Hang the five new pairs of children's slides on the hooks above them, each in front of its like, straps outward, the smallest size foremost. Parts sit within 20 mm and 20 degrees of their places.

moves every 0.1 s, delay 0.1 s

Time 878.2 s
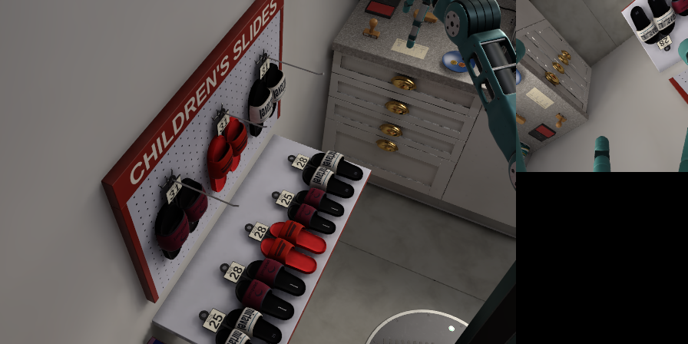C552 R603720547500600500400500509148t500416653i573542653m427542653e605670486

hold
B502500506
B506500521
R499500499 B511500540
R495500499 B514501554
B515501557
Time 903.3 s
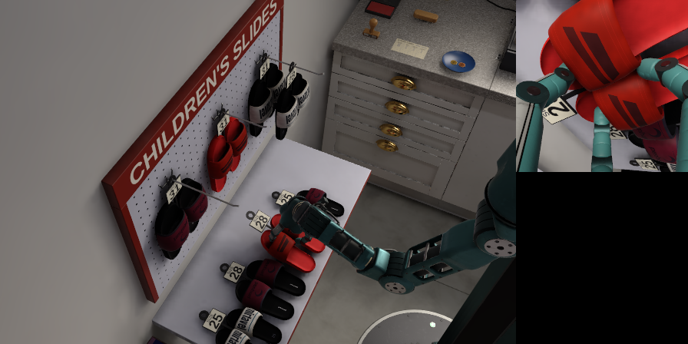C552 R512837462475596513504514401062t500465661i540523653m468518661e583814417

R499522501
R502512499498500497500m505497500
hold
Rm507496499
Rt500490499i508504500m489506500
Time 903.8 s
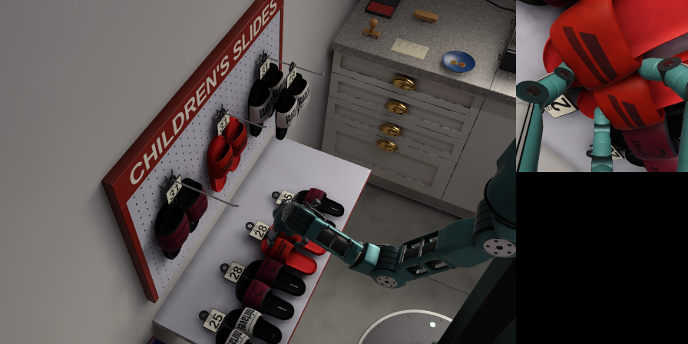C552 R511844462486599507505507400064t500464661i541524652m468519662e578811419

Rt500482498i513508499m482510499
Rt500490496i519511499m492505498
Rt500491496i514508499m492505498
Rt500491495i500500501m492504497
Rt500489496i493496501m492504497
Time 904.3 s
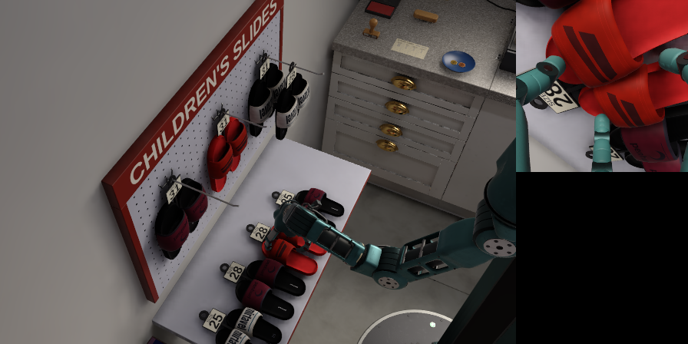C552 R512845462485599507505508400095t500450657i558534651m455526660e579811419

Rt500494497i491495501m492504497
Rt500499498m493504496
Rt500502499i497498500m496502497
Rm499501497
Rm503499498
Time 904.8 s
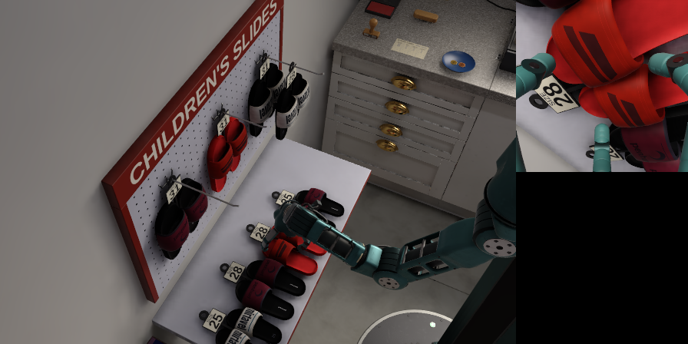C552 R512845462485599507505508400100t500443653i549528652m446531655e580811419

Rm504498498
Rm505497498
R500499500501500501500
R501492500502500504500
R501483499503500507500
R499474500505500509500
R496472501505500509500
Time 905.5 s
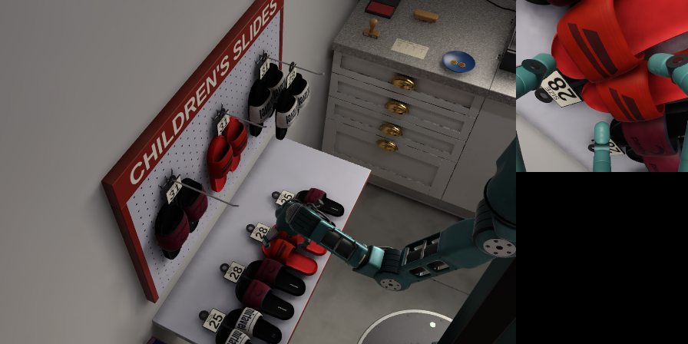C552 R512841462480597510504511401095t500444653i549528652m452528652e581813418

R496480501503500506500
hold
hold
hold
R505505497499501499500
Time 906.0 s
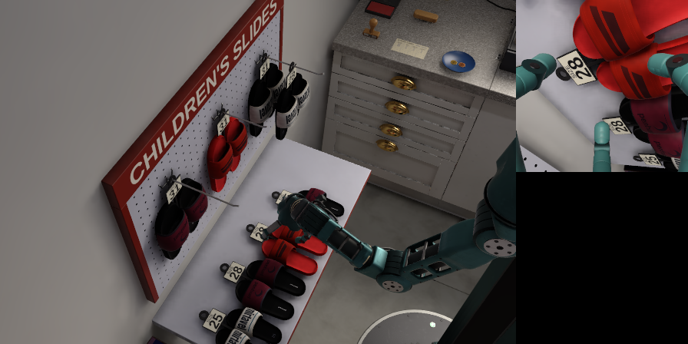C552 R510833462471595514503516401095t500444653i549528652m452528652e582813417

R509510495498502497500t500501500i496498500m504498500
R507516496497502494500t500506500i489494500m511494500
R502521499497501493500t500500499i498499500m501499500
R498524501497500493500t500499500i503502500m497502500
R498525501497500494500
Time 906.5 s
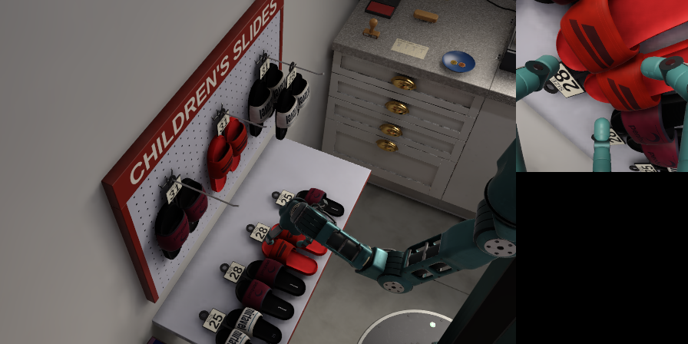C552 R513839461478597512502512401083t500447652i542524652m458524652e582813417

R498519501498500496500
R500512500499500498500
R500505500
hold
hold
